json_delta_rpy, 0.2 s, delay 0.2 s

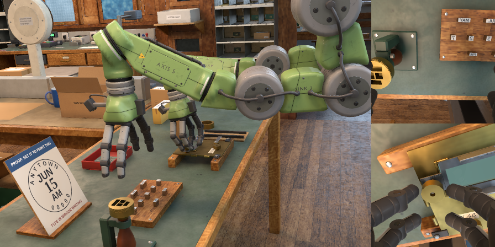R 484 -123 65, -21 6 -98, -27 -96 0, 29, tips 19 -22 147, 18 22 147, -18 21 146, -18 -22 146. L 483 285 185, 0 0 -100, 0 -100 0, 126, tips 18 74 147, 18 -74 147, -18 -74 147, -18 74 147. Base. Camera 55 1064 535, 33 -89 -30, -94 -33 -7

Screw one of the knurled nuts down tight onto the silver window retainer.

{"right": {"position": {"x": 1.4, "y": -3.2, "z": 0.8}, "rotation": {"roll": 0.0, "pitch": 0.1, "yaw": 13.1}}}
